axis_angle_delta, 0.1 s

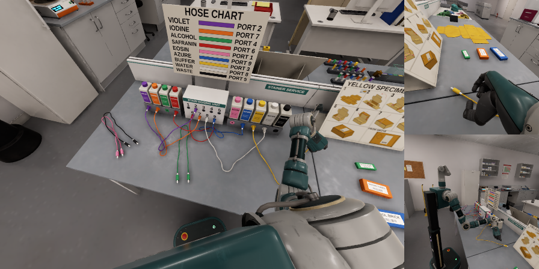R 339 -650 883, 24 -39 -89, -87 -50 -2, 12, tips 18 28 106, 17 66 108, 7 43 74, -10 40 66, -21 39 60. Base. Head -15 56. Camera 120 -24 1515, 54 -14 -83, -26 -97 0

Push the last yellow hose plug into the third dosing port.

position: -1.5 -2.6 -1.7; rotation: 0.05 0.03 -1.00 1.5; gripper: 1.2; thumb: 0.0 0.0 0.0; index: 0.0 0.0 0.0; middle: 0.0 0.0 -0.1; ring: 0.0 0.0 0.0; little: 0.0 0.0 0.0
